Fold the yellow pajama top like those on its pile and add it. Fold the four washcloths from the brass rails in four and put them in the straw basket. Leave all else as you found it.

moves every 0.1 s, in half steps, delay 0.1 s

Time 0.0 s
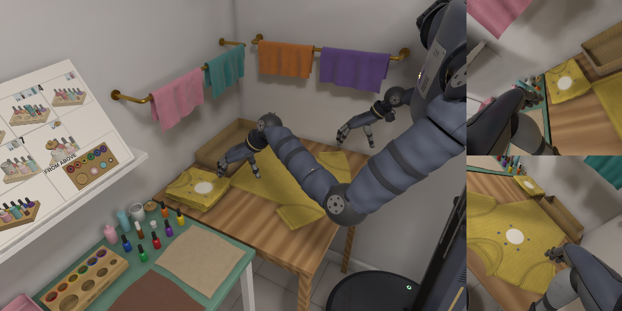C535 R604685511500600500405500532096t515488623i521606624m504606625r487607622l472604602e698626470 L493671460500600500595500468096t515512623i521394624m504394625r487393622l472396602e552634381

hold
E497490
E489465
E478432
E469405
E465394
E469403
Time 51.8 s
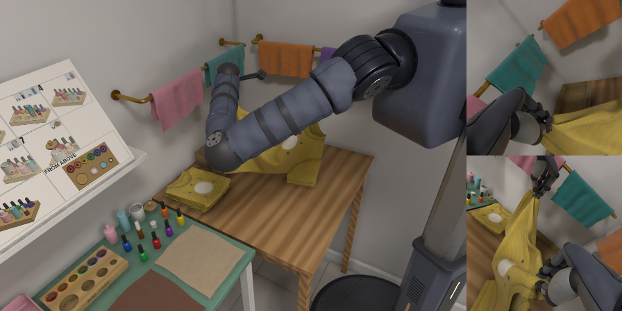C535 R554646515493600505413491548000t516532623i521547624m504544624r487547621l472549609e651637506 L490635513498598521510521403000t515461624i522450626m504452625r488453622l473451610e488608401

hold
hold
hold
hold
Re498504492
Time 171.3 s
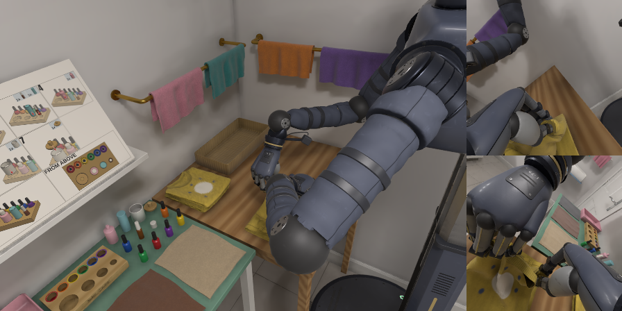C535 R517684453505600507441508420000t517539625i522554627m508552625r487547622l472549609e599642501 L543684436514597521446525420000t515464624i522450626m503451626r487453621l472451609e518611337

R498522484 L496522484502500499500
R497524486502500499500 L494524485501500497500
R495526487 L495526487501500497500
R491526488502500499500 L493526488502500499500
R488524492 L490524491
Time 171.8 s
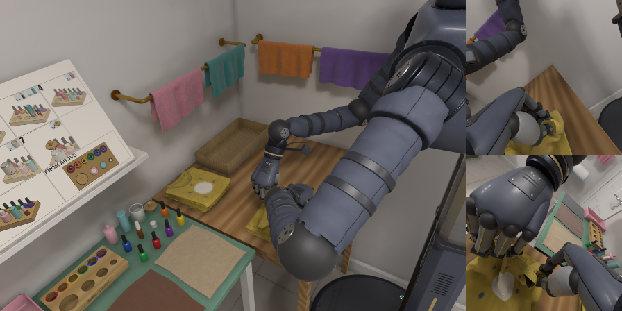C535 R517690450506600508441510420000t517539625i522554627m508552625r487547622l472549609e599643497 L543689432516596522446527420000t515464624i522450626m503451626r487453621l472451609e521612335

R483522494502500499500 L488522492502500499500
R480520497 L485522493
R477520500502500499500 L483520496
R475520501 L482520498502500499500
R477520500502500499500 L481520496
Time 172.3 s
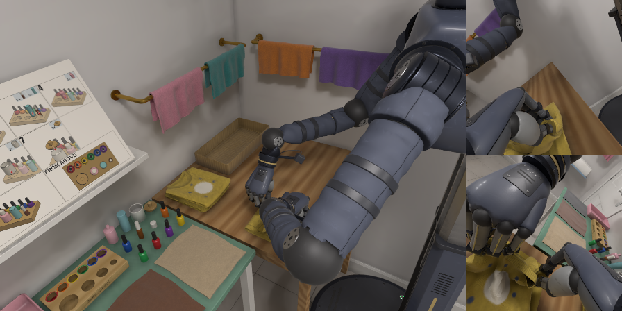C535 R512696448507599509441512420000t517539625i522554627m508552625r487547622l472549609e594642494 L539696430516596524446529421000t515464624i522450626m503451626r487453621l472451609e523615335

R477520500e473486495 L481520496502500499500
R477520500e467480504 L480520497502500499500
R475518501502500499500e466478506 L478520498502500499500
R477520500e468480499 L480522497501500497500
R480520499e472484494 L483522496503500497500
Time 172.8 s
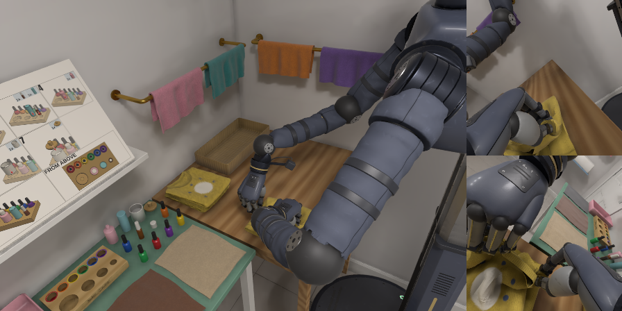C535 R505702448508599511441514420000t517539625i522554627m508552625r487547622l472549609e586637493 L533701429517595526446531421000t515464624i522450626m503451626r487453621l472451609e525619337

R488522496e479488491 L489522493504500499500
R493522492500500500500e483490489 L492524490
R495524491e486492490 L494524489502500499500m502515492
R495522493e486492492 L495522491
R498518494e490494495 L495516493
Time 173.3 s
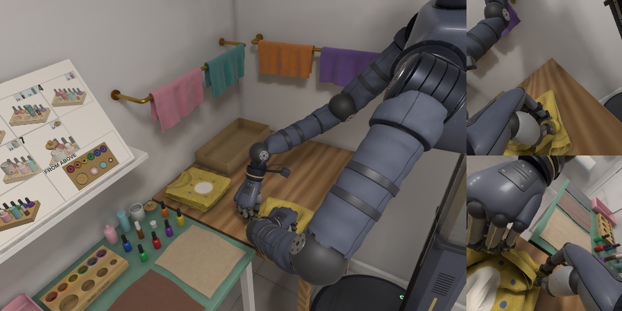C535 R502708447508599511441514420000t517539625i522554627m508552625r487547622l472549609e580634491 L531708427519594528447534422000t515464624i522450626m504450626r487453621l472451609e527622339

R499512498e492494497 L496512495
R500508500e496498500 L499508498
Re498500501
hold
hold
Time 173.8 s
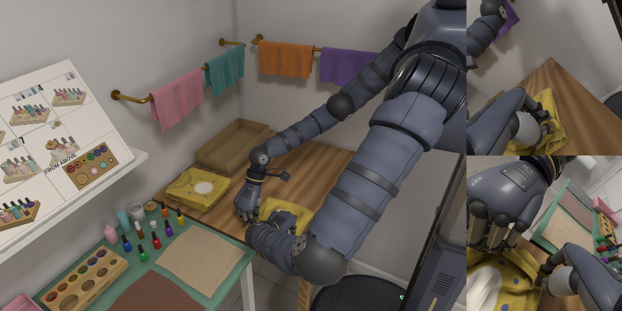C535 R502710446508599511442514420000t517539625i522554627m508552625r487547622l472549609e578633490 L530710427519594528447534422000t515464624i522450626m504450626r487453621l472451609e528624340

R500502506497500503500 L506502500
R497502510493500505500e506500515 L510502498
R498502511493500505500e503498518 L513502499
R498500511493500505500e504498516 L511502500
R499502509495500504500e504500509
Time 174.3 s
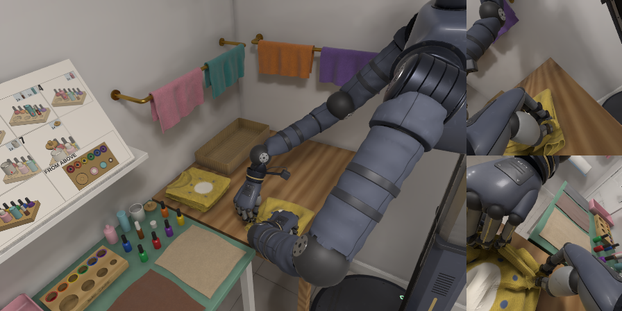C535 R501710447506600508441510420000t517539625i522554627m508552625r487547622l472549609e579633492 L531710427519594528447534422000t515464624i522450626m504450626r487453622l472451609e528624339

hold
L502500499
hold
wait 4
R499502496t504544474i497474488l500501500 L499500496498500501500t506458477m501515492
R495502493498500501500t502532484i498482492m496494496r500506501l499506501e494496500 L498500494496500501500t504469486i498515493m501506495r500494501l499494501
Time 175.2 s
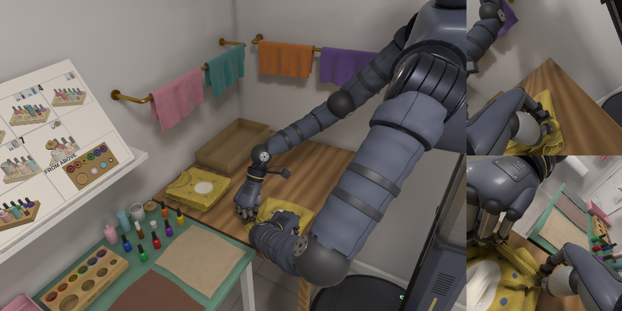C535 R501710448504600505441507420000t517539625i522554627m508552625r487547622l472549609e580633494 L532710427519594528447534422000t515464624i522450626m504450626r487453622l472451609e529624339

R495500491497500503500t499506496i499501498m496509501r499514501l498515501e493494503 L495498491493500505500t501493497i499496499m500490500r500489500l498486501
R492500490495500504500t497486499i498515500m498514500r500521500l500521500e494494500 L492496490490498508500t501511500i501483500m499484500r499481500l500481500
R491500486493500505500t497481500i494518500m499515500r500517500e494494496 L491496488488498509500t502515500i503481500m499486499r501486500
R490500485493500505500t498479500i497514498m499512499r501509499e493496494 L491498486489500506500t501517501i503483499m500487499r501490500
R490500485493500505500t500492500i499504498m499506499r501504499l501504499e493496494 L489498483491500505500t500506500i501494499m500493499r501494500l501494499
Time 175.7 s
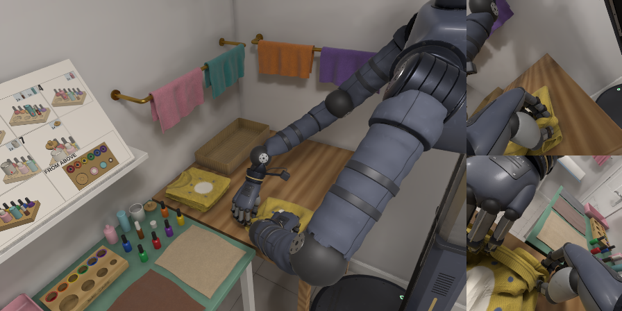C535 R499711446502600503441503419014t516534624i523563626m505563626r487564622l471567610e578631493 L531710424515596522446527420014t515468624i520438626m504438626r487437622l471435610e526621338

R490500485493500505500t500499500i500499499m500501500e493496494 L488498485493500505500i501500500m500497500
R493498488493500505500r500501500e496496495 L491498486493500505500i499502500
R495498491493500505500e497498499 L491496488495500504500t500499500
R496494495e498496505 L494492489497498503500
R499488496e498494511 L495488493496498501500
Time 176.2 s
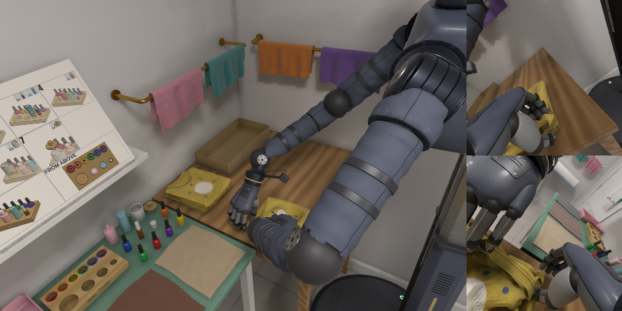C535 R497710442497600496441495420033t515523624i521570625m504570625r488571621l472573609e577630492 L528709420510598515445518418033t515477624i521429625m504429625r488429622l472427609e524617336

R500482496e498492518 L496482495496498501500
R500478496498500501500e498492522 L498480494
R501478497e498490524 L498478494498498501500e489478489
R502476499e498490522 L496476495499496503500
R504478499e499492520 L495478493498494501500
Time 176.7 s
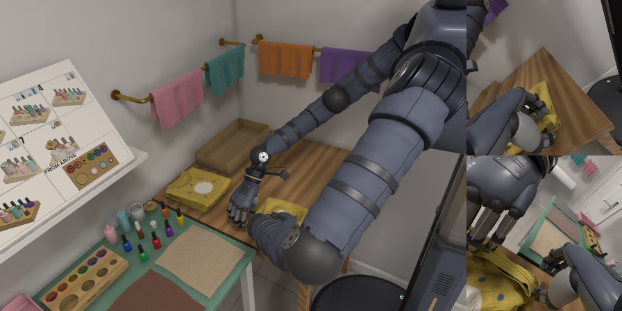C535 R496706441497600495441494420032t515523624i521570625m504570625r488571622l472573609e576629496 L527706418509599513446515417032t515477624i521429625m504429625r488429622l472427609e523613333

R504482499e502494516 L495482493498494501500
R504484499e501496515 L495482493498492501500
R504484500e501496515 L497482493498490501500
R505484502 L497482493498490501500
R507484502 L498482494498492501500
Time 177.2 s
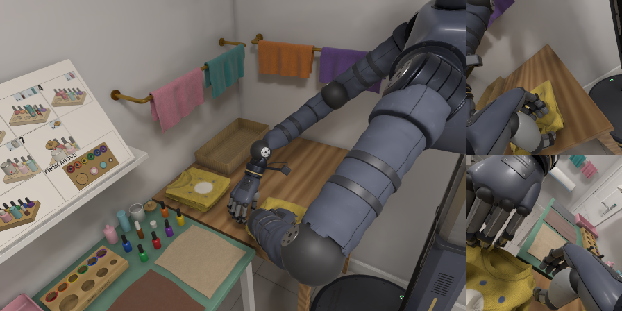C535 R497701441497600495441494420032t515523624i521570625m504570625r488571622l472573609e576627501 L525700416507599512451513414032t515477624i521429625m504429625r488429622l472427609e522608330

R510484503502500499500 L497484493496492501500
R510484505 L497482493498490501500
R508482505 L496482491498490501500
R510484505 L496482491498490501500
R511484507 L496484491498490501500
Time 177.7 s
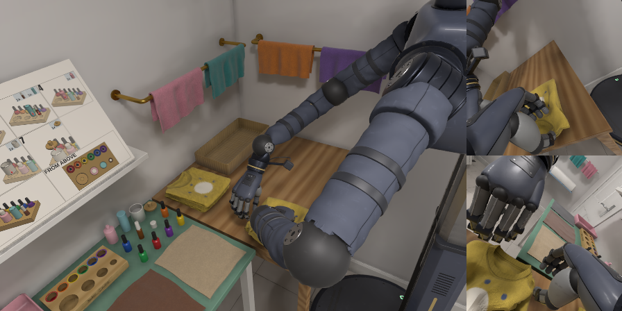C535 R500697441497600496441495419032t515523624i521570625m504570625r488571622l472573609e577626506 L524695414505599510460511409032t515477624i521429625m504429625r488429622l472427609e522603326

R513484506502500499500 L496484491498490501500
R514484508 L496482491498492501500
R515486507 L498482490498492501500
R516486509 L498484490498490501500
R517486511 L496484491498490501500
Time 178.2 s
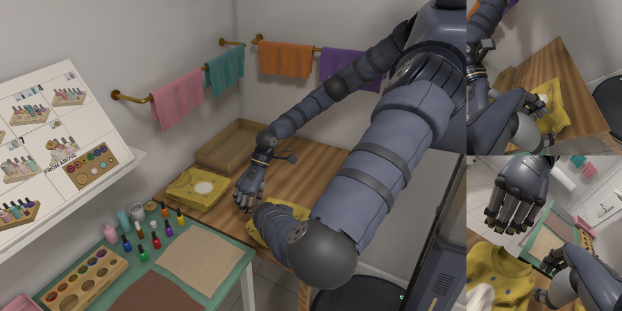C535 R503692443497600497441495420032t515523624i521570625m504570625r488571622l472573609e579625511 L523690411503600508467509406032t515477624i521429625m504429625r488429622l472427609e523599323

R514488510501500497500 L496484491498492501500
R514490510 L496486491498492501500
R511492507 L498490494498494501500
R508494505 L498494494498496501500
R505496502
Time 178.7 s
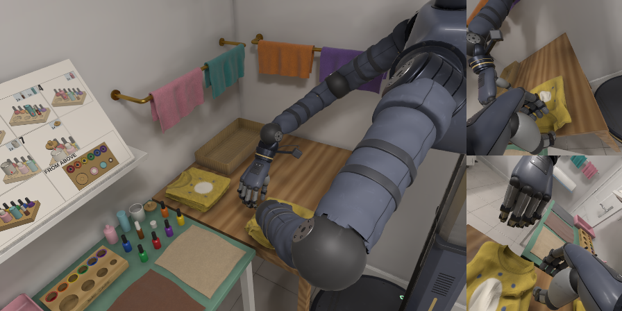C535 R507690446498600497441496420032t515523624i521570625m504570625r488571622l472573609e582625515 L523687409502600507474507404032t515477624i521429625m504429625r488429622l472427609e524595320

L502498499
hold
hold
R505502502t500495500i500505500m500505500r500505500l500505500 L500500500
R508506505t500487500i500514500m500514500r500513500l500512500
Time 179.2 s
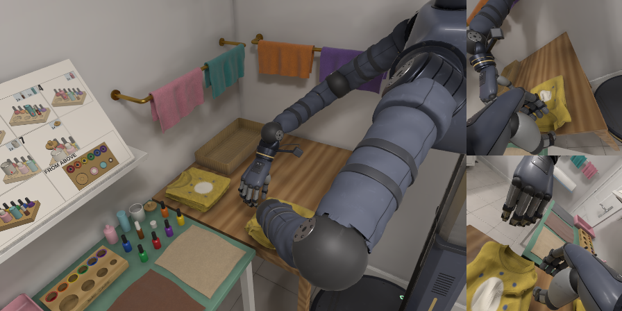C535 R507689446498600497441496420032t515523624i521570625m504570625r488571622l472573609e582625516 L522686408502600506475507403032t515477624i521429625m504429625r488429622l472427609e524594319

R515510507498500501500t500483500i500518500m500518500r500518500l501515500
R518512508l501510500
R521516511499500503500
R521516509l500501500
R521518509498500501500l500502499
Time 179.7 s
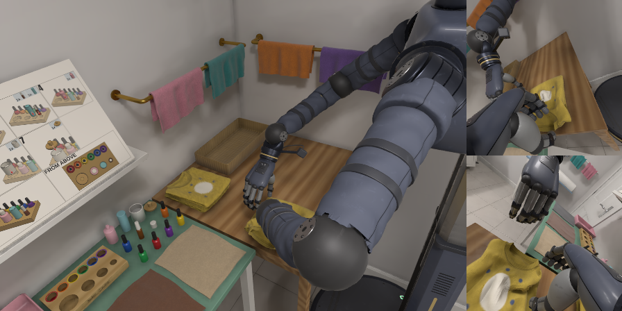C535 R511692448497600496441495420068t515506624i521589625m504589625r488590622l473589609e586626518 L522686408502600506475507403032t515477624i521429625m504429625r488429622l472427609e524594319

R519520510496500501500
R516520509
R515522507498500501500l499503499
R512522504498500501500
R510522505499500503500
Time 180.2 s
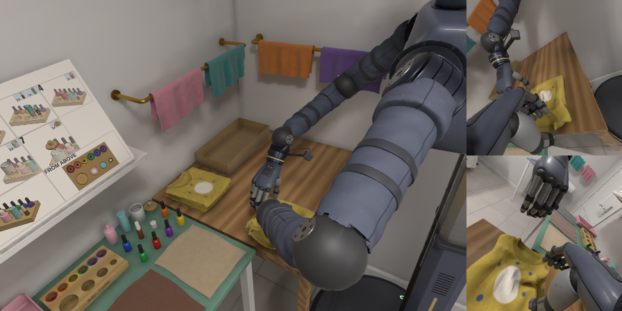C535 R515696450496600494441493420070t515505624i521589625m504589625r488590622l474588609e591628520 L522686408502600506475507403032t515477624i521429625m504429625r488429622l472427609e524594319

R506522504
R505524502
R504524500
R504524500
R502524499
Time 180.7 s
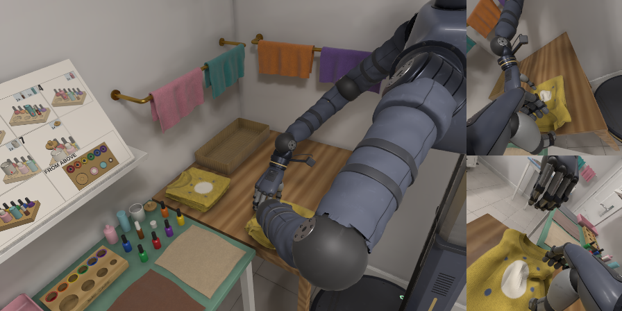C535 R518703451495600493441492420070t515505624i521589625m504589625r488590622l473589609e593630519 L522686408502600506475507403032t515477624i521429625m504429625r488429622l472427609e524594319

R502526499
R502526499
R503524501
R501518502
R500512500
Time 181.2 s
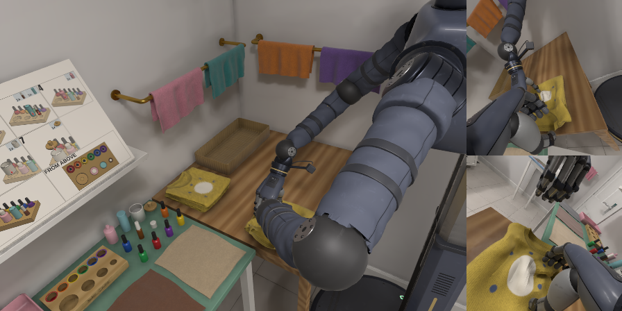C535 R518709451495600493441492420070t515505624i521589625m504589625r488590622l473589609e593632516 L522686408502600506475507403032t515477624i521429625m504429625r488429622l472427609e524594319

hold
hold
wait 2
R501504502
R501506502
hold
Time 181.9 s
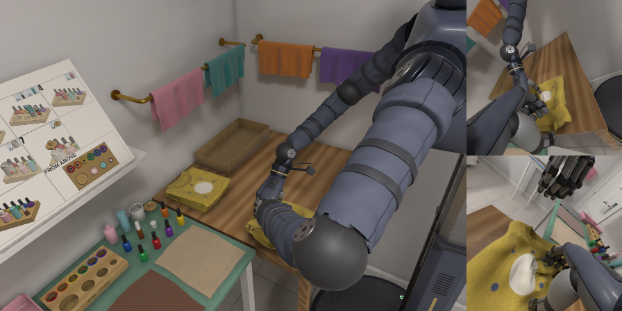C535 R518712451495600494441492420070t515505624i521589625m504589625r488590622l473589609e593633515 L522686408502600506475507403032t515477624i521429625m504429625r488429622l472427609e524594319

hold
hold
R500504500
hold
R502504499i500500501
hold
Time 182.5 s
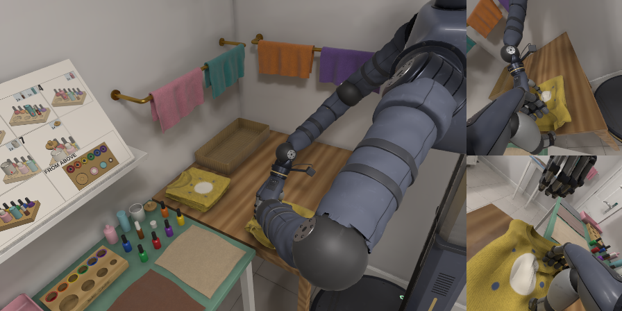C535 R518712451495600493441492420070t515505624i521589625m504589625r488590622l473589609e593633515 L522686408502600506475507403032t515477624i521429625m504429625r488429622l472427609e524594319

R500502500t501499500
hold
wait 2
R500504500
R500506500i501500499
Rt501500501
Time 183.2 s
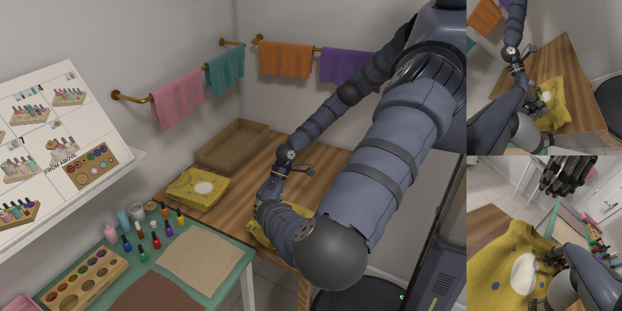C535 R518713451495600493441492420070t515504624i521589626m504589625r488590622l473590609e593633514 L522686408502600506475507403032t515477624i521429625m504429625r488429622l472427609e524594319

hold
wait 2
R503506501
R503508501
Rt500501500i499496501m500499500r500493500l500495500
Rt500505500i499494501m500498500l500495500
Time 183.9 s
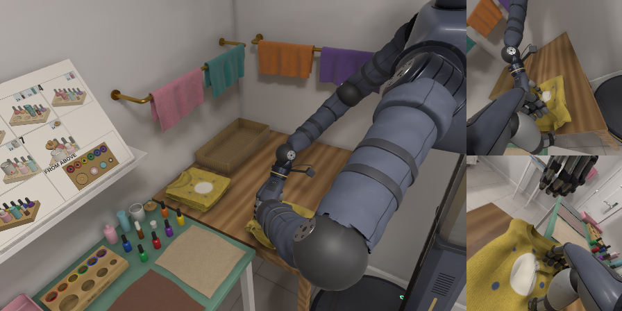C535 R518713451495600493441491420070t515504625i522589625m504589625r488590622l473590609e593633514 L523686408502600506475507403032t515477624i521429625m504429625r488429622l472427609e524594319

Rt500508500i500493500m500497500l499497500
Rr500497500l499501498
Rt501505500m500498500r500496500l499501498
Ri500497500m500497500r500495500l500498498
Rt501502500i500498500
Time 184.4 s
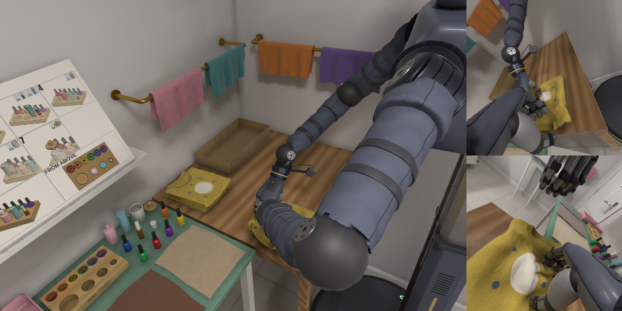C535 R518713451495600494441492420061t515508625i521583625m504586625r488583622l473582610e593633514 L523686408502600506475507403032t515477624i521429625m504429625r488429622l472427609e524594319

Rt500501500r500496500l500498500
hold
hold
Rt500501500
hold
Rt501500500
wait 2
Rt500499501i500502501m500502501r500502500l500502500
Rt500492501i500510502m500509501r500512501l499511499
Rt500485499i500518500m500517500r500520500l500517497
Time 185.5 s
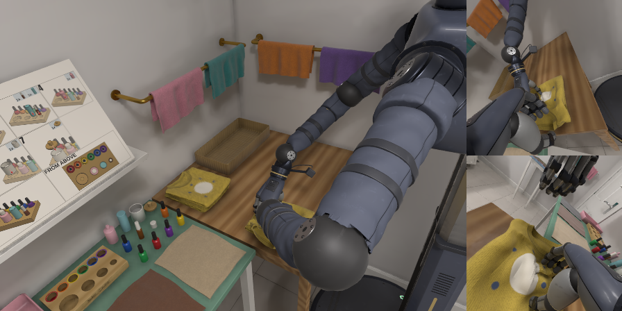C535 R518713451495600494441492420062t515507625i521584626m504585625r488580622l473581609e593633514 L523686408502600506475507403032t515477624i521429625m504429625r488429622l472427609e524594319

R501506502t501484498i500514499m500517499r500517499l500516495
Rt501486497i500513497m500513499r500516498l500509496
R501504502501498497500t501489497i500509497m500508499r500510499l500505497
R503504501t501491498i500507498r500504500
Rt500493498r500499501
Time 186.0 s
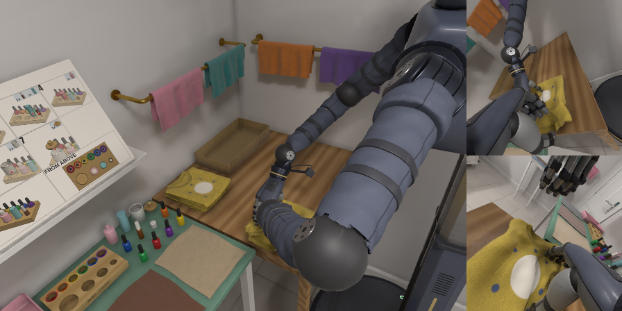C535 R518713451496600494441493419096t515490623i521606624m504606625r487606621l473598606e592633514 L522686408502600506475507403032t515477624i521429625m504429625r488429622l472427609e524594319

Ri500498501m500501500
Rt500499499i500496502r500498500l499504498
Rt500509503i500494502m500496501r500494500l499500500
R500502500502500499500t500519505i500491503m500492501r500494500
Rt500520505i500492502m500491501r500495500l500498501
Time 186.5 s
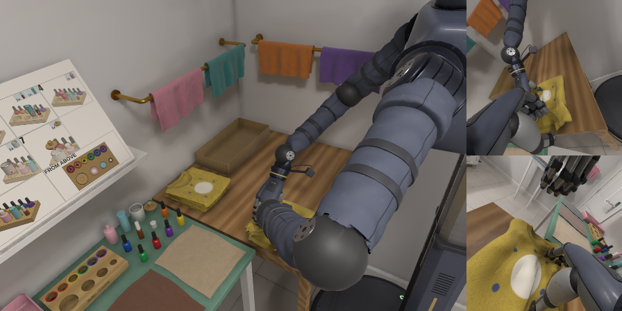C535 R518714451496600494441493419096t515490624i521602626m504604625r488601622l472598606e592633514 L522686408502600506475507403032t515477624i521429625m504429625r488429622l472427609e524594319

Rt500511502i500496501m500495500r500497500
Rt500503500i500499500r500497500
Rt500499500i500501500l499500500
Rt500498499i500501499r500498500l500499500
Rt500497499r500498500
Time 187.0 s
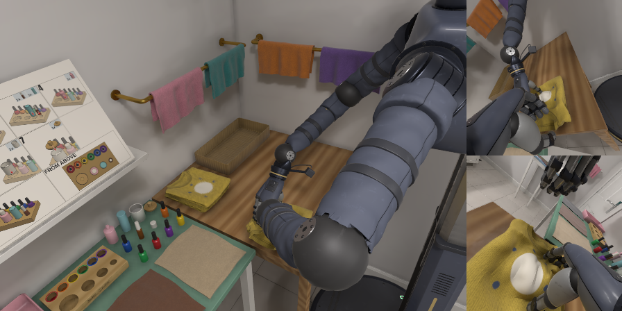C535 R518713451496600495441494419084t515499626i521598627m504599625r488596622l472596607e592633514 L523686408502600506475507403032t515477624i521429625m504429625r488429622l472427609e524594319

Ri500501499
hold
Rt500498500
hold
R501504504500504500500i500504499e499496503
R502504506500506500500t501499499
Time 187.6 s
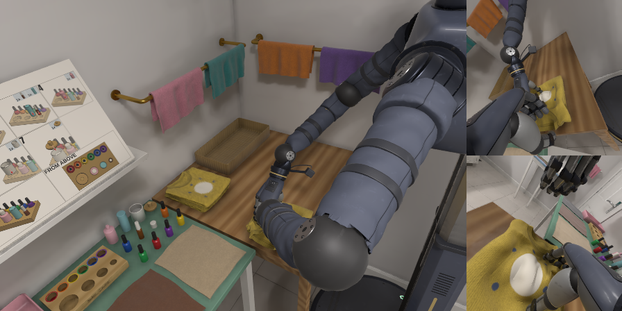C535 R518713451496600495441494419086t514496625i521596627m504598625r488595621l473592608e592633513 L523686408502600506475507403032t515477624i521429625m504429625r488429622l472427609e524594319

R501504508500510500500
R500504511500516500500
R500504511500520500500i500502499l499503499
R500504513500522500500i500501499r500499500
R500502513500522500500
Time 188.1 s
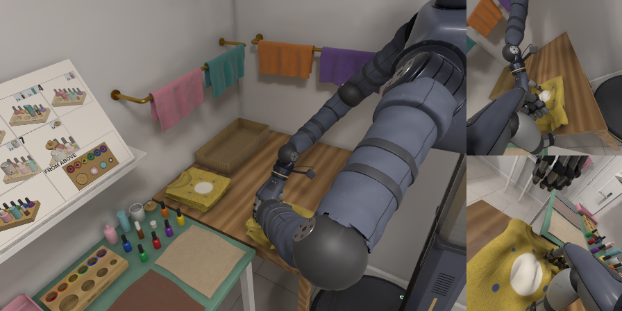C535 R518714452496600495433494426088t515495624i521598627m504599625r488595621l473593608e594634514 L523686408502600506475507403032t515477624i521429625m504429625r488429622l472427609e524594319

R499504515500524500500
R499504513500524500500r500499500
R501504513500524500500
R501504515500524500500
R501504515500524500500
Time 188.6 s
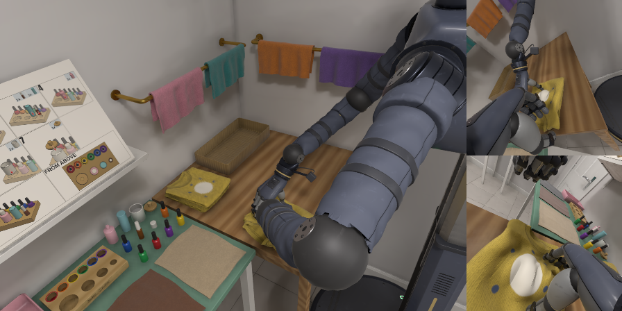C535 R518713455495600496419493441087t515495624i521596627m504598625r488594621l472595607e601638512 L523686408502600506475507403032t515477624i521429625m504429625r488429622l472427609e524594319

R501504513502524499500
R500504513502524499500
R500504513500522500500
R500504511500522500500
R500504511500524500500
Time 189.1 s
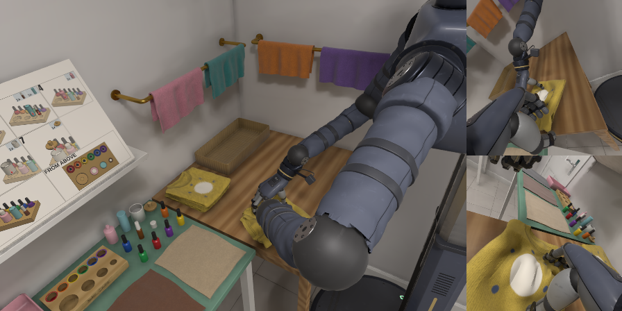C535 R517714458494600497408493461087t515495624i521596627m504598625r488594621l472595607e608643507 L523686408502600506475507403032t515477624i521429625m504429625r488429622l472427609e524594319

R500504513502524499500
R501504513502524499500
R500504511500524500500
R502504510500524500500
R502504510502524499500
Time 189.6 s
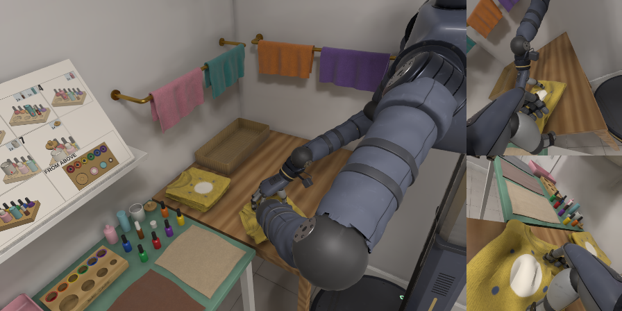C535 R517714461494600498402494481087t515495624i521596627m504598625r488594621l472595607e614647500 L523686408502600506475507403032t515477624i521429625m504429625r488429622l472427609e524594319

R502504510502524499500
R500504511500524500500
R502504510500524500500
R502504510502524499500
R501504508502524499500
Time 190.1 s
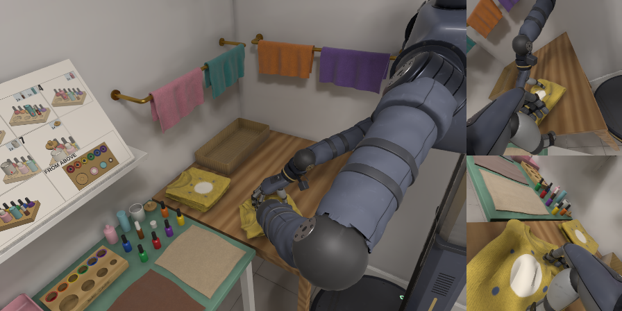C535 R518714463494600500400494502087t515494624i521596627m504598625r488594621l472595607e618650492 L523686408502600506475507403032t515477624i521429625m504429625r488429622l472427609e524594319

R501504508500524500500
R500504511500524500500e505504474
R501504508500524500500
R501504508502524499500
R501502508502524499500
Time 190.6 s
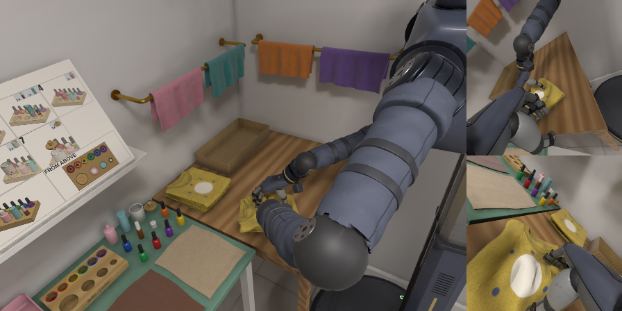C535 R518714465494600501402494520088t514494624i521596627m504598625r488594621l472595607e620651484 L523686408502600506475507403032t515477624i521429625m504429625r488429622l472427609e524594319

R501504508500524500500
R498504507500524500500
R499504509500524500500e493500481
R501504508500524500500t501501501e490498495
R501504508502522499500e487498501
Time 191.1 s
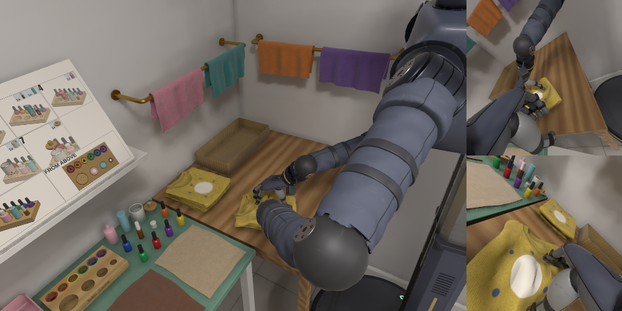C535 R517714467494600502409494542088t514494624i521595627m504598625r488594621l472595607e619651477 L523686408502600507475507403032t515477624i521429625m504429625r488429622l472427609e524594319

R500502506502520499500e487498499
R500502504500518500500
R500504504500514500500e488498502
R499504503500510500500
hold
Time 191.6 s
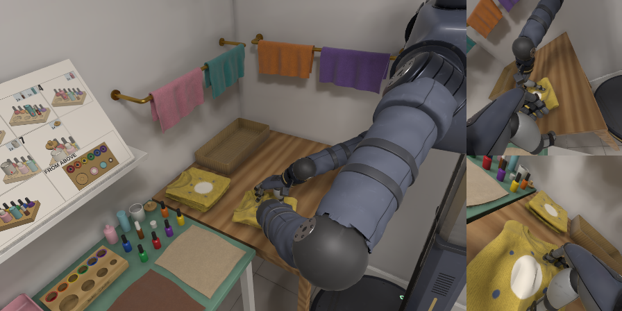C535 R517713468494600504417493555088t514493624i521595627m504598625r488594621l472595607e617651477 L523686408502600507475507403032t515477624i521429625m504429625r488429622l472427609e524594319

hold
hold
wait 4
R501494502t501505501i500502499m500499500
R501486502t502520502i500495500m500495500
R500474504499500498500t502536500i500486500m500490500
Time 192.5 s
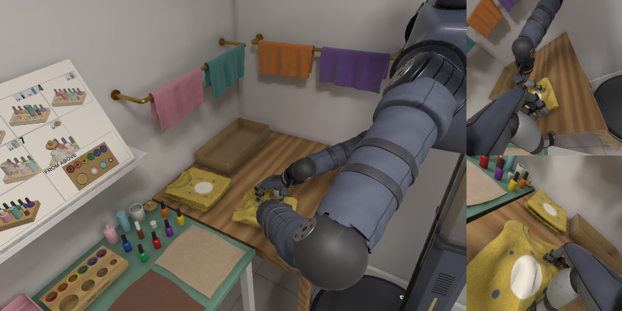C535 R518713468495600504417494556087t514494625i521595627m504598625r488594621l472595607e616651477 L523686408502600506475507403032t515477624i521429625m504429625r488429622l472427609e524594319

R500464504t502544496i499481500m500488500
R500460506498498501500t502533492i500483497m500489499r500496500l500497501
R502460510498494501500t503527487i500478493m500479497r500489500l500490502
R503460514496492500500t501515491i500479493m500475497r500482500l500483502
R503462520496490500500t497469506i500511500m500500501r500490500l500492501e509500535
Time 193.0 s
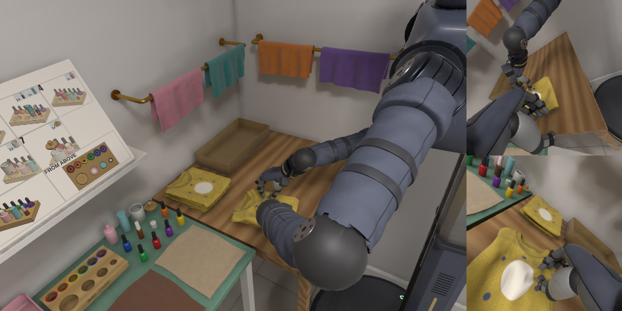C535 R518705469495600503417494555018t517543620i520571626m504582624r488591621l472592608e618651479 L522686408502600506475507403032t515477624i521429625m504429625r488429622l472427609e524594319

R502464527494488502500t497456510i500525503m500518503r500505500l500506500e509498546
R502464533494486502500t498460506i501527502m500523502r500512500l500511499e507494559
R503466537494488502500e505490571
R505470541496488501500l500502499e506488568
R505474543496488501500m500501500e509490552
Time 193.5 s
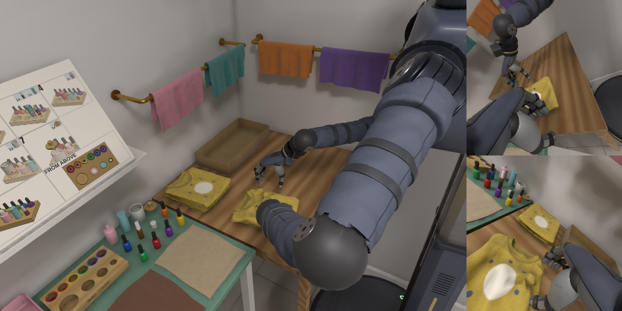C535 R518695475494600498411496546063t515509625i521586625m504587626r488588622l472590609e621650493 L522686408502600506475507403032t515477624i521429625m504429625r488429622l472427609e524594319

R505478541494490500500e515494533
R503484535496494500500e510494522
R503488525498496501500
R501494513
R500498504500498500500
